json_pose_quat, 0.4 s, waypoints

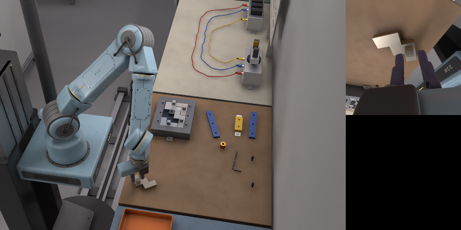R 367 -93 898, 0 0 -100, -83 -56 0, 25. Base. Camera 611 -1035 2163, -10 71 -70, 99 16 2
{"arm": {"position": [0.367, -0.093, 0.898], "rotation": [0.002, -0.882, 0.471, 0.000], "gripper": 0.025}, "base": [0.000, 0.000, 0.000]}

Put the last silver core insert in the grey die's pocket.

{"arm": {"position": [0.365, -0.095, 0.882], "rotation": [0.002, -0.883, 0.470, 0.000], "gripper": 0.021}}
